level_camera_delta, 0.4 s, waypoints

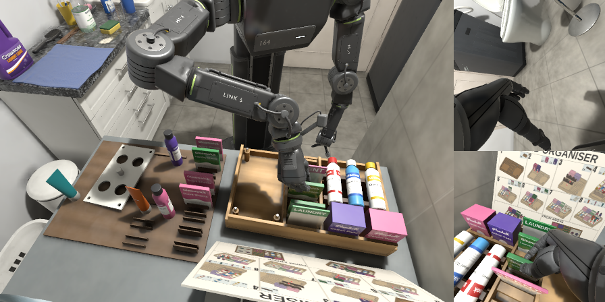R 177 535 322, 50 86 8, -23 22 -95, 2, tips 12 29 105, 13 50 106, 5 37 59, -8 34 52, -18 33 48. L 463 1037 874, -25 87 42, -88 -3 -47, 81, tips 13 10 103, 18 -89 104, 3 -90 105, -11 -90 102, -24 -88 86. Base. Camera 1428, -3 78 63, 100 4 0

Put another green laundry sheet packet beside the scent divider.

R500500500499500500508t500493500i499507500m500500500r500500501l500500501 L500500500500500500500t500500500 B500500500
